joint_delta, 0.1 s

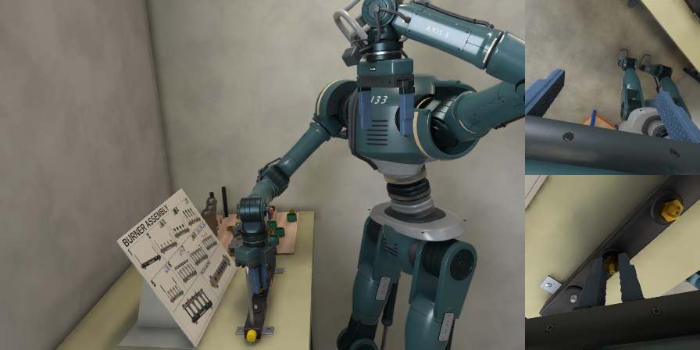R joints 49 9 -66 78 -133 94 122, 455 -10 47, 0 0 -100, -89 -45 0, 16. L joints 146 71 -103 119 127 -115 54, 290 308 475, 1 0 -100, 0 -100 0, 110. Torso joints 479. Base. Camera 842 1045 615, -36 -90 -24, -92 39 -8

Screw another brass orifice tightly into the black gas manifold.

R494498507502492503542515
